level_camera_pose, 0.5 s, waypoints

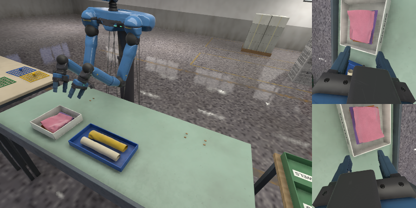R -663 625 966, -8 87 -48, -35 -48 -80, 65. L -530 624 904, -44 83 -34, 40 53 75, 64. Base. Camera 824, 5 58 81, 100 -8 0
R334656491492587452465452420065 L368656476456583466540553575064 B500500500

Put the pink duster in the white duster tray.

R331653508486586451469449420084 L385653482464585460546553571085
